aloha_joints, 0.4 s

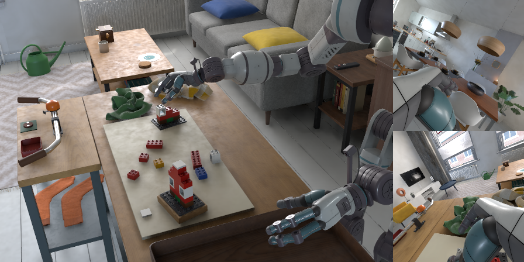R joints -19 35 40 107 5 -49 115, 425 -823 137, 80 -14 -58, -20 -98 -3, 35, tips 21 20 153, 21 96 155, 8 54 93. L joints 28 25 -17 114 12 -41 83, 762 120 289, 57 -72 -39, -82 -53 -22, 119, tips 21 14 152, 30 -130 154, 6 -130 154. Torso joints 546. Base. Camera 1413 649 1030, -53 -67 -52, -77 64 -4
[0.488, 0.430, -0.304, 1.983, 0.208, -0.714, 1.454, 1.00, 0.021, 0.014, 0.152, 0.030, -0.130, 0.154, 0.006, -0.130, 0.154, -0.328, 0.608, 0.696, 1.874, 0.091, -0.859, 2.010, 0.29, 0.021, 0.020, 0.153, 0.021, 0.096, 0.155, 0.008, 0.054, 0.093, 0.546, 0.000, 0.000, 0.000]

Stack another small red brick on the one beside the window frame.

[0.488, 0.430, -0.304, 1.982, 0.209, -0.714, 1.454, 1.00, 0.021, 0.013, 0.152, 0.030, -0.130, 0.154, 0.006, -0.130, 0.154, -0.336, 0.737, 0.549, 1.800, 0.262, -0.629, 1.912, 0.30, 0.021, 0.020, 0.153, 0.021, 0.096, 0.155, 0.008, 0.054, 0.093, 0.546, 0.000, 0.000, 0.000]
